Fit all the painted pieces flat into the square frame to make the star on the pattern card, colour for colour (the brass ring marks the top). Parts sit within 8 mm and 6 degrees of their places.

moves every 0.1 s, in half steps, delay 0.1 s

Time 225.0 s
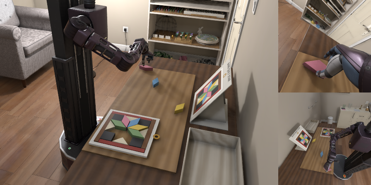C533 R523697644500600500562500579031t512509604i512570605m505537562r492533556l482533550e488656562

R499520502t500505500i500495500
R499512502
R500508500i500495500
Rt500504500i500495500
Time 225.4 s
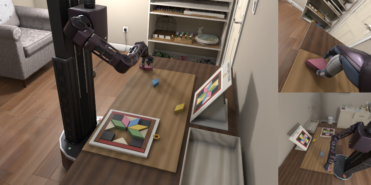C533 R523701644500600500562500579026t512513605i512565605m505537562r492533556l482533550e487658562

R498502499t500504500i500494500
Rt500504500i500494500
Ri501496499
Rt501504499i501495499m500500498r500500498l500500499
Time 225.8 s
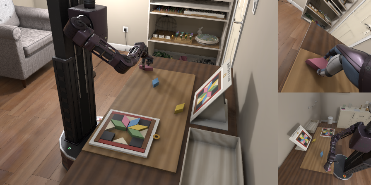C533 R523701644501600500562500578023t512514605i512563606m505537562r492533556l482533550e487658562

Rm500500497l500500498
Rr500500497
R499496502m500500498l501500498
R499488502
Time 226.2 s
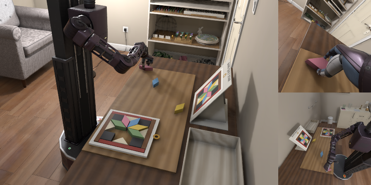C533 R523701644500600500562500578023t513514604i513562605m505537559r492533553l482533548e487658562

R500478500m500500498r500501499l500501499
R500470500
R498452490500502500500
R495428472500506500500e519468469
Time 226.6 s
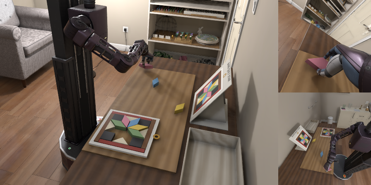C533 R523695643501600500562500578023t513514604i513562605m505537557r492534552l482534547e488656561

R492424441500512500500e522452437
R488448411499516502500e513448409
R482472391499520502500e496458393
R480490383499522502500e475478392
